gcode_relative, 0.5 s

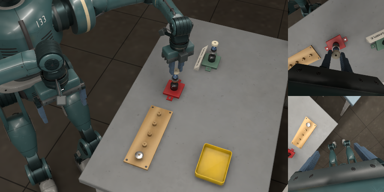R 416 -7 276, 0 0 -100, 0 -100 0, 110. L 335 465 117, -1 0 -100, 9 100 0, 27. Base. Camera 1055 -148 1046, -55 36 -76, 54 84 0

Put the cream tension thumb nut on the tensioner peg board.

T2 G91 G1 X0.6 Y0.4 Z3.5 A0.4 B-0.3 C44.8 S0.0
